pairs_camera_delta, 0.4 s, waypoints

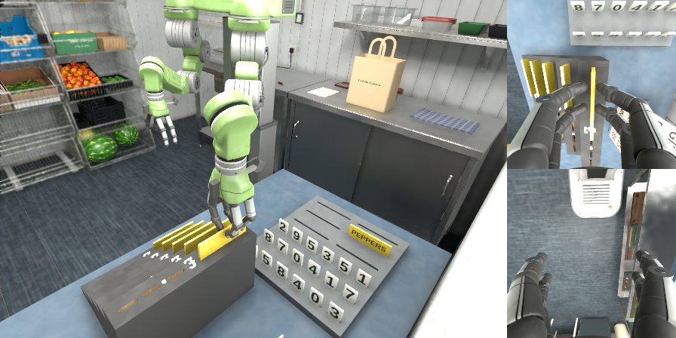R -368 -133 1184, -4 85 52, 70 39 -60, 126, tips 18 -74 147, 18 74 147, -18 74 147, -18 -74 147. L -50 123 654, -4 84 54, 70 41 -59, 12, tips 18 14 147, 18 -14 147, -18 -14 146, -18 13 146. Base. Camera 678, 4 -85 -52

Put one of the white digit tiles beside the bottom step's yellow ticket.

R: position x=+0 y=+0 z=+0 rotation rx=-0.1 ry=+0.0 rz=+0.0 | L: position x=+45 y=-35 z=+9 rotation rx=+0.3 ry=-7.7 rz=-4.7 grip=+4 thumb thumb_x=+0 thumb_y=+2 thumb_z=+0 index index_x=+0 index_y=-2 index_z=+0 middle middle_x=+0 middle_y=-2 middle_z=+0 ring ring_x=+0 ring_y=+3 ring_z=+0 | base forward=+0 left=+0 turn_left=+0.0
